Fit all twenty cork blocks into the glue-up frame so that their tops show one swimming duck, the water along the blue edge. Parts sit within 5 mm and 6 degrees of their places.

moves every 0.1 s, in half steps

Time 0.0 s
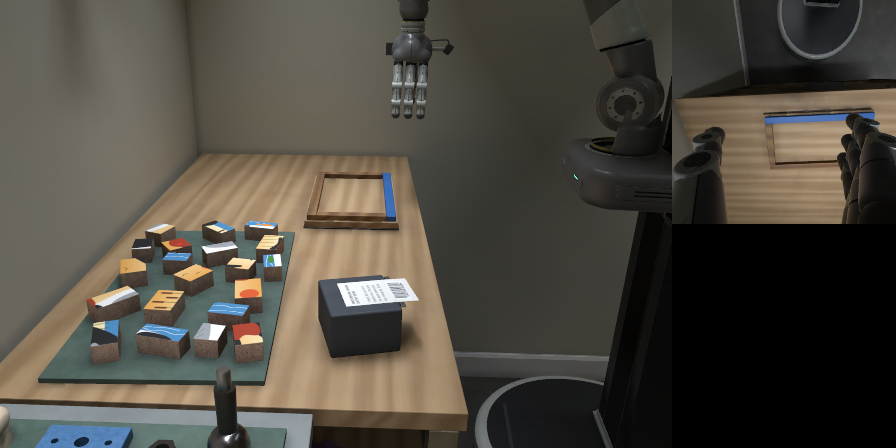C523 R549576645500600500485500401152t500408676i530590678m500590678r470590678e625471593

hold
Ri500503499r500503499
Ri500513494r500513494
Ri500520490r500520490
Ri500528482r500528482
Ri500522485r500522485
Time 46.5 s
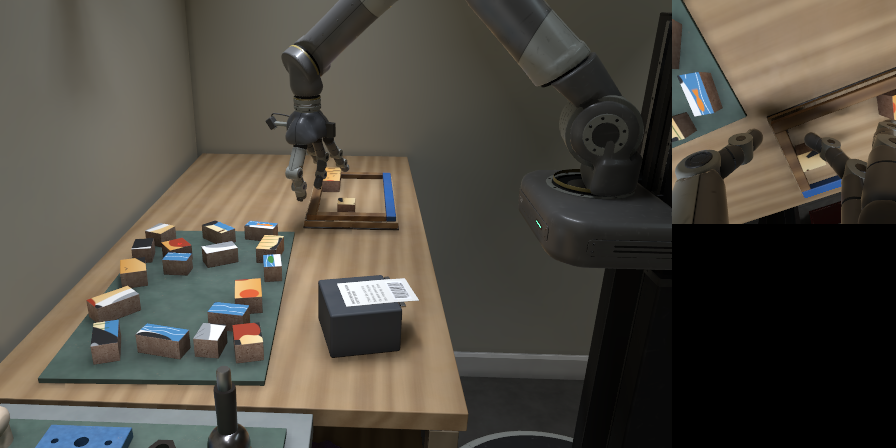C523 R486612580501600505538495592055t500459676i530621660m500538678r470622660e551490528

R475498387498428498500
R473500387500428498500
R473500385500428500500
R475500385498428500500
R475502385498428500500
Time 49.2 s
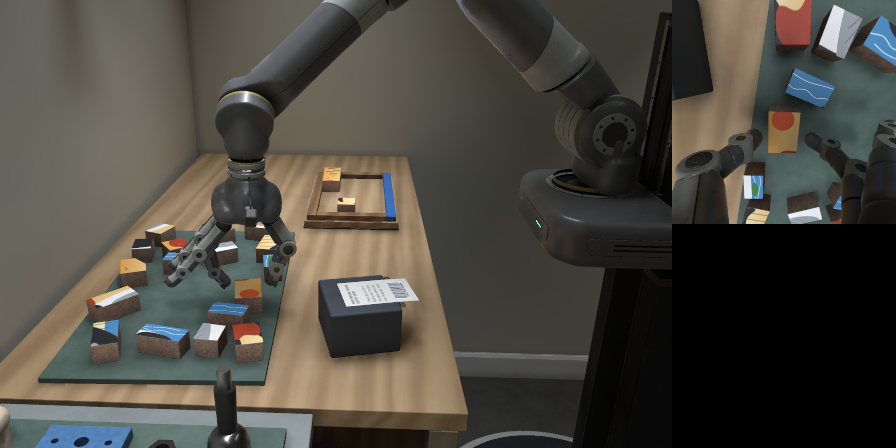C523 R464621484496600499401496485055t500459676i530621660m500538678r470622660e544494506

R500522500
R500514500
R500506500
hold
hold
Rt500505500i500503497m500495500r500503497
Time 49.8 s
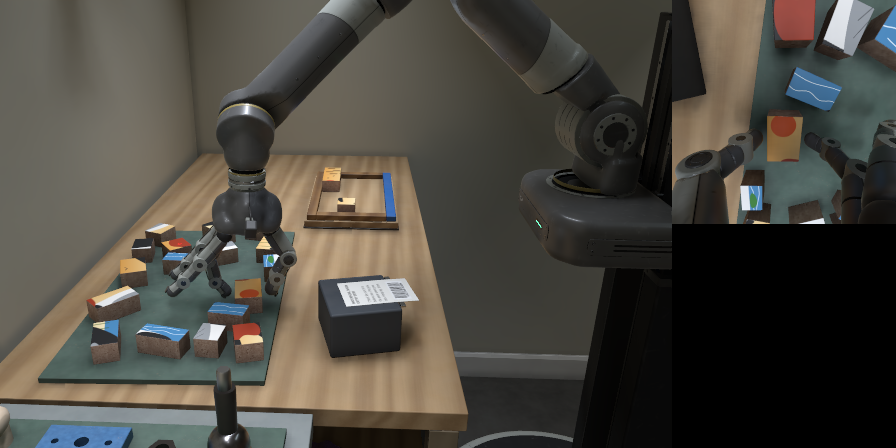C523 R464624484496600499401496486055t500459676i530621660m500538678r470622660e543495506

hold
Rm500495500
Rt500504500i500504496m500495500
Rt500504500m500495500
Rt500504500m500495500
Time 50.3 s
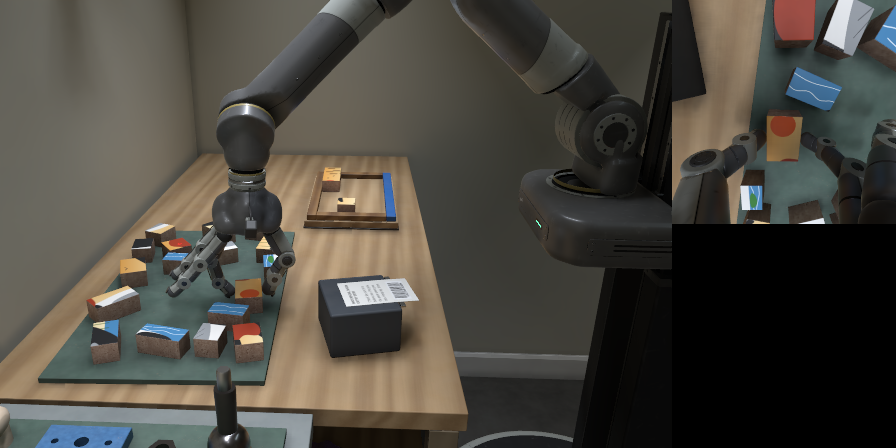C523 R464624484496600499401496486044t500464676i530620661m500532678r470621660e543495506

Rt500500501m500499500
Rt500501500i500503497m500497499r500502498
R500492500i500501499r500500499
R500476500t500503499i500501499m500496499r500499500
R502458504500502500500i500501499
R503446512500508500500
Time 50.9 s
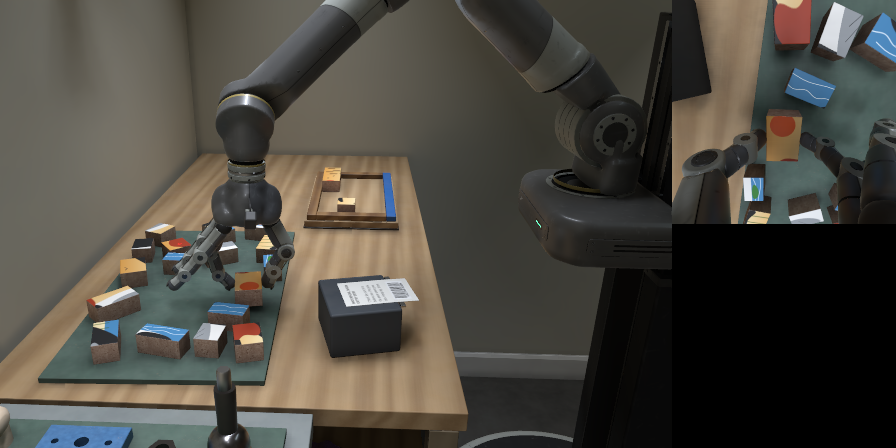C523 R464619484496600499401496487042t500465676i530618663m500531678r470616665e545493506

R507450528500520500500r500504497
R512464551500534500500
R519480575500552500500
R524490597500568498500
R527494609500576498500
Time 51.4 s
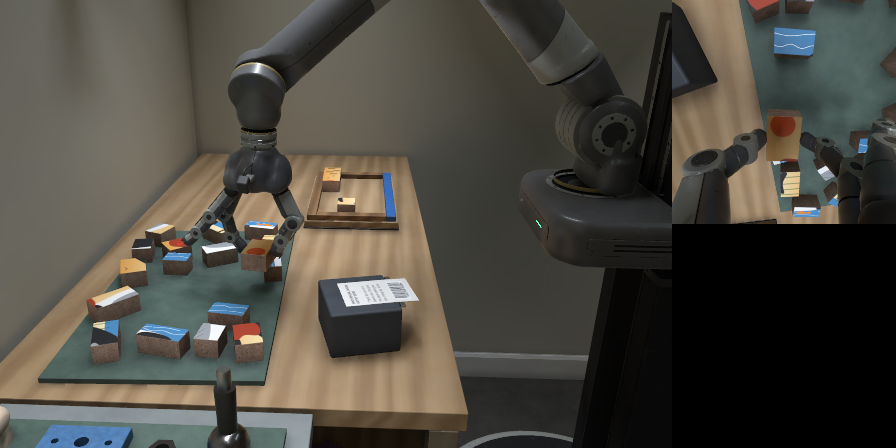C523 R469611501496600501404496526042t500466676i530616664m500531678r470619662e553486509

R529496613500580500500
R529496611500580500500
R529494611500580500500
R529498611500578498500
R527498613502578498500
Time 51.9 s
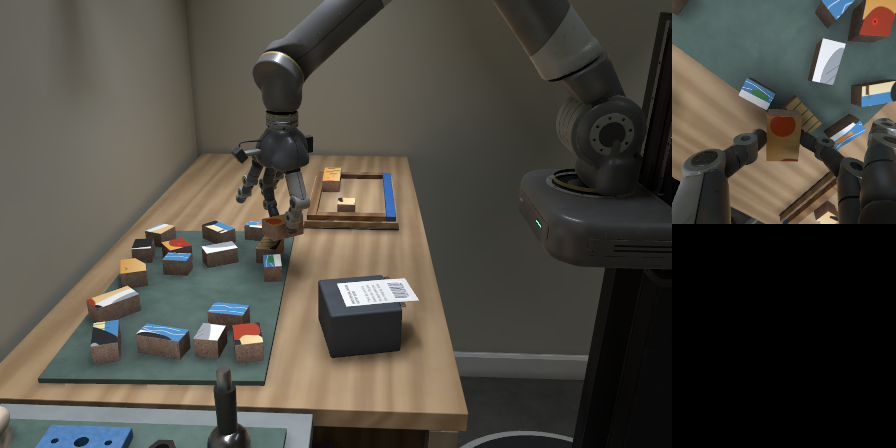C523 R477610532498600503449497586042t500466676i530616664m500531678r470619662e557483514

R527498613502578500500
R529498611500578500500
R529500611500578500500
R527502611502578500500
R527502611502578500500e487516531
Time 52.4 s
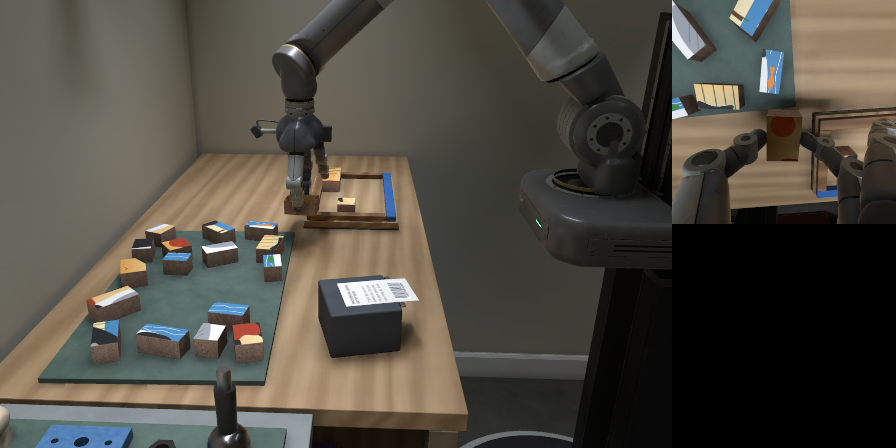C523 R484610563500600504523496597042t500466676i530616664m500531678r470619662e555485520

R529502611502578500500
R529502613502578500500
R527502611500578500500
R527504613500578500500
R529506613502578500500
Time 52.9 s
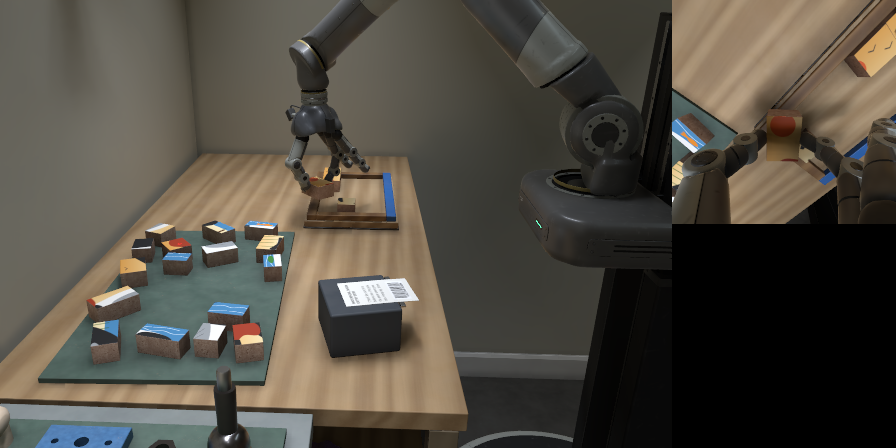C523 R492610594503600502584496554042t500466676i530616664m500531678r470619662e549492530

R527504603502572500500
R524502589502564500500
R519502573502550500500
R512504553500536502500
R508502534500524502500
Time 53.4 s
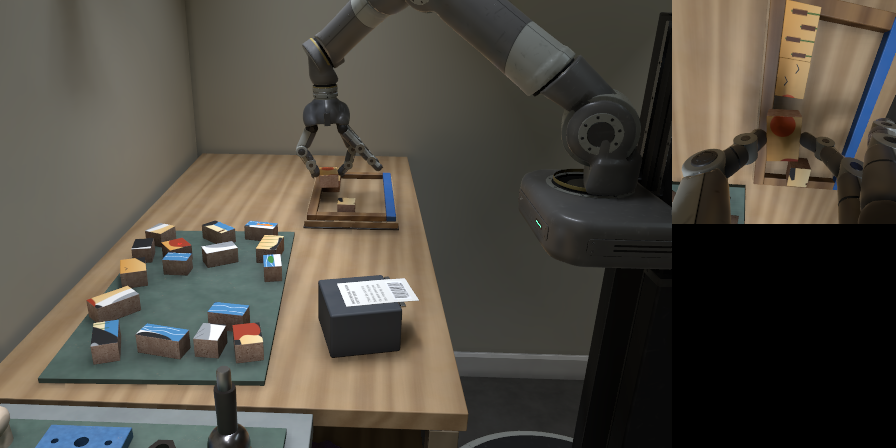C523 R498611616504600500600496502042t500466676i530616664m500531678r470619662e544502541

R507500520502514500500
R504500510502506500500
hold
R500500500500500500500
hold
hold
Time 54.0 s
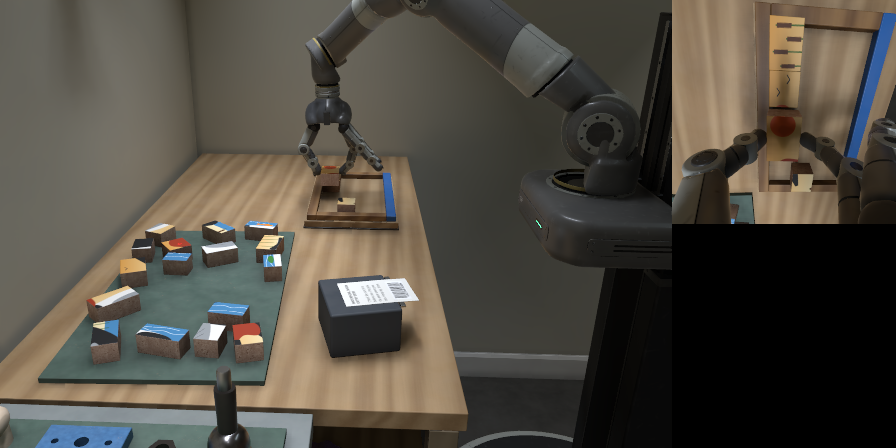C523 R499612619504600500600496495042t500466676i530616664m500531678r470619662e544503542

R502502498
R502508496500502500500
R502520498
R500530500
R500532500
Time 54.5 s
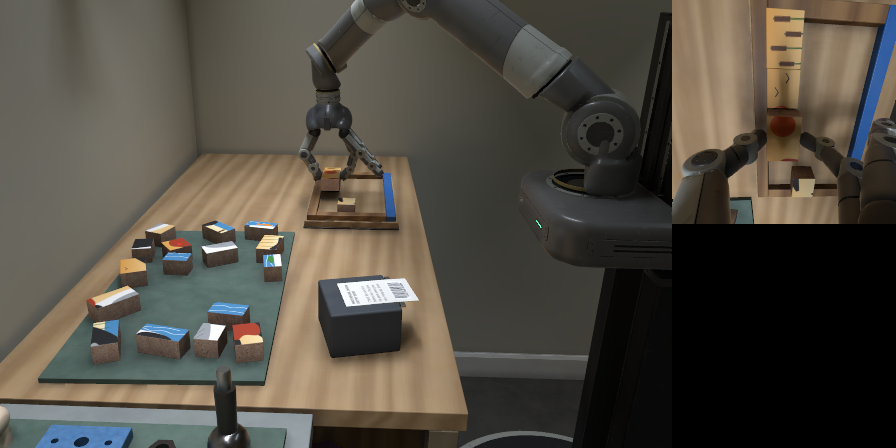C523 R499616619504600500600496494042t500466676i530616664m500531678r470619662e543505542

R500526500
R498520502
R496516504
R498510504
R500506502
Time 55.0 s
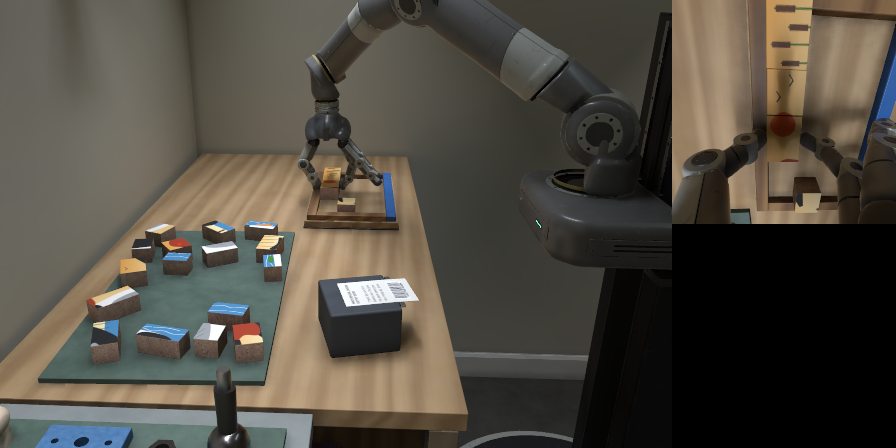C523 R498621620504600500600496494042t500466676i530616664m500531678r470619662e541508544

hold
hold
hold
Rt500501500i500502499m500498500
R500502500t500499500i500501500m500499500
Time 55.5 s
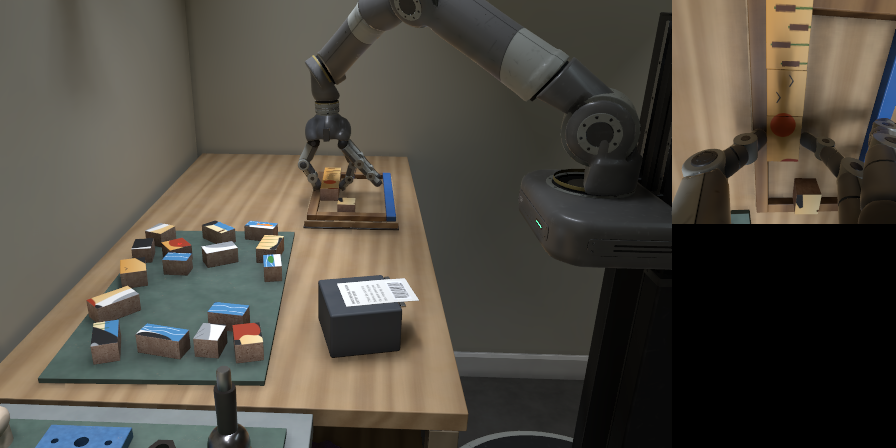C523 R498621620504600500600496494042t500466676i530617664m500531678r470619662e541508544

Rt500498500m500502500
Rt500497500m500503500
Rt500496500m500504500
Rt500494500i500502498m500506500r500501499
Rt500493500i500505496r500503497
Rt500494500i500506495r500504496
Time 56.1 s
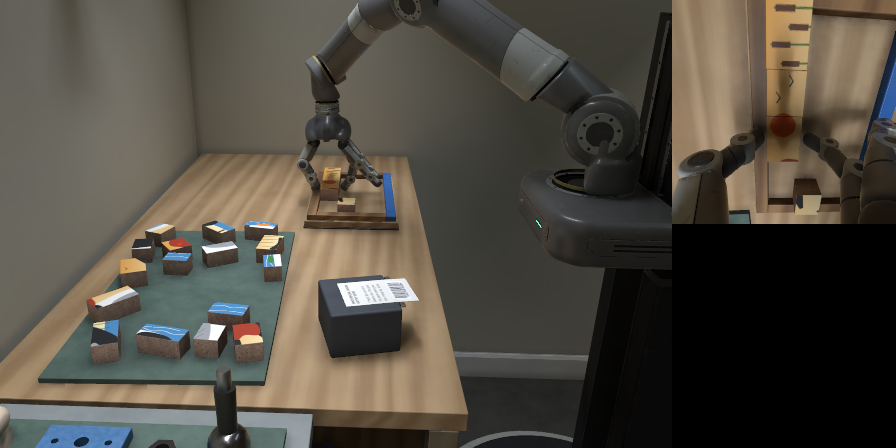C523 R498622620504600500600496494051t500462676i530616664m500536678r470619662e541508544

Rt500495500i500508493
hold
Rt500501500
Rt500503500i500504497
hold
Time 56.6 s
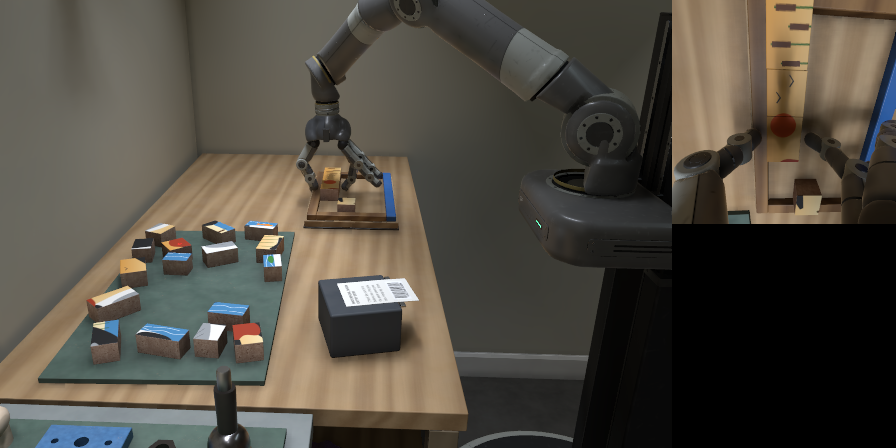C523 R498622620504600500600496494057t500458676i530623659m500538678r470619662e541508544

Rt500501500m500498499r500506495
R498484494498498500500t500508500i500501499m500494499
R497458486498496500500t500510500m500495500
R493452468500492500500t500499500m500495500
R486468445500486500500m500496500
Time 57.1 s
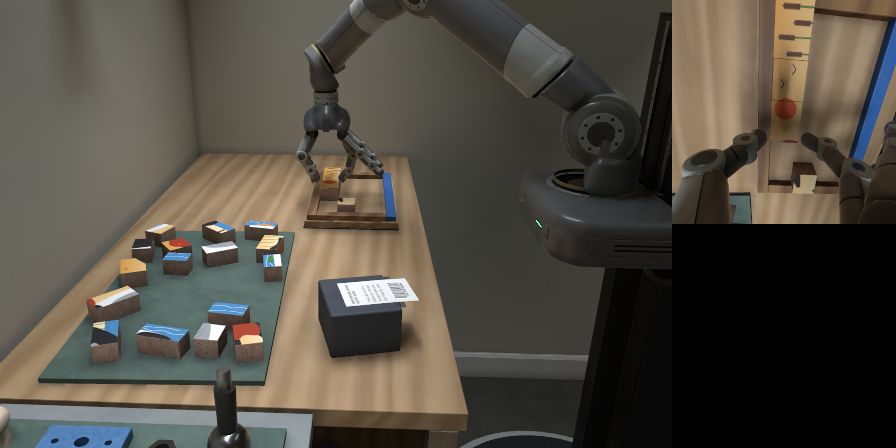C523 R497614614504600500600496499046t500464676i530625657m500533678r470624657e543503541

R478484419500478500500t500501500m500499500
R473492399500472498500t500505500i500496503m500498500r500498501
R471492385500470498500t500504500i500501500m500497500r500500499e515464443
R469494382500470500500t500505500i500501499r500501499
R469496384500470500500t500502500i500501500m500497500r500501500
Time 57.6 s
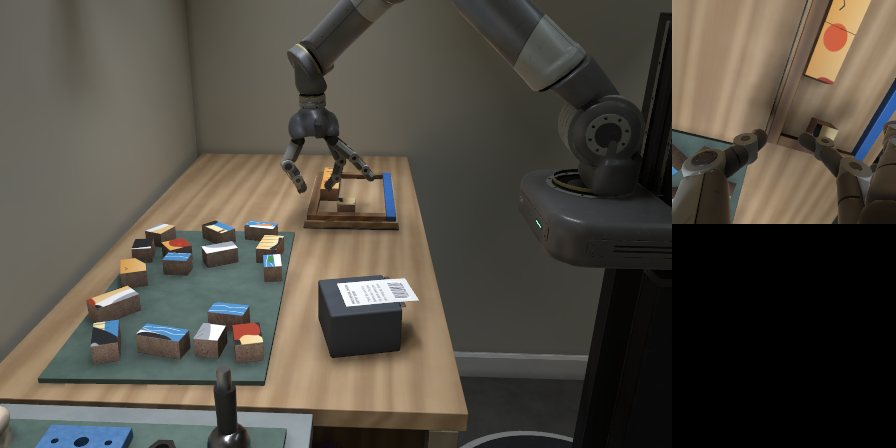C523 R490612586503600502597496526040t500466676i530624657m500529678r470625657e547493525

R469496382498468498500i500496503m500497500r500497503
R469496383498468498500t500501500i500500501m500498500r500499501
R471498383498470500500t500502500i500501499m500501500r500501499
R471498383500470500500
R469498383500468500500r500504496
